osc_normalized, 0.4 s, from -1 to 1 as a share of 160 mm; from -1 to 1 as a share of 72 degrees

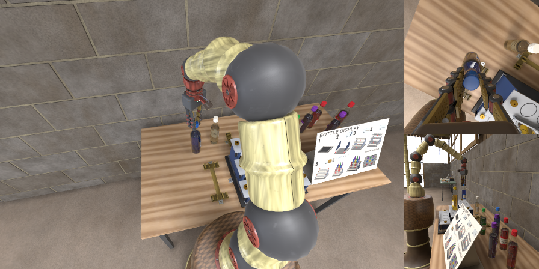R 559 -107 1095, 1 0 -100, 25 -97 0, 27. Base. Camera 45 152 1716, 55 -32 -77, -50 -87 0

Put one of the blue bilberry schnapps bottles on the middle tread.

[-0.436, -0.207, 0.112, 0.000, 0.005, -0.453, 0.76, 0.000, 0.000, 0.000]
